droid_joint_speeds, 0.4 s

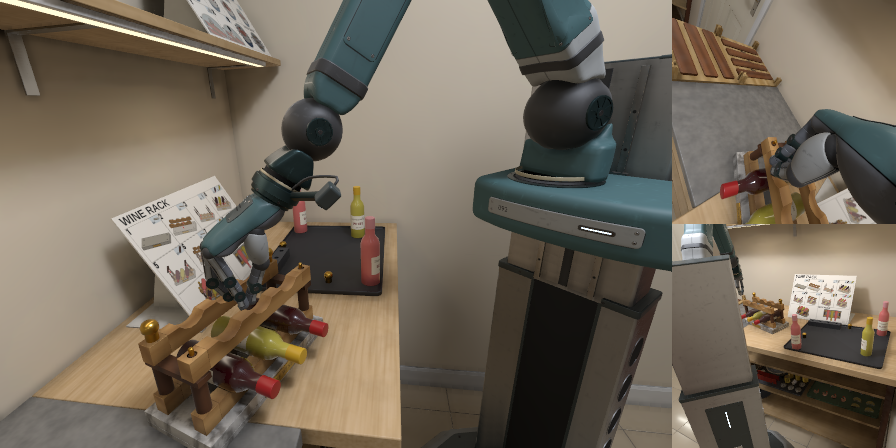R joints 16 28 120 -5 -1, 568 -128 226, 0 -1 -100, 97 -26 0, 0, tips 13 39 124, 22 47 125, 4 50 125. Torso joints 772. Base. Camera 668 268 462, -50 -80 -34, -84 55 -4

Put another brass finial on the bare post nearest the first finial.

[0.36, -0.08, 0.29, -0.28, -0.30, 0.61, 0.000, -0.050, 0.002, 0.000, 0.057, 0.002, 0.000, 0.053, -0.001, 0.000, 0.000, 0.000, 0.000]
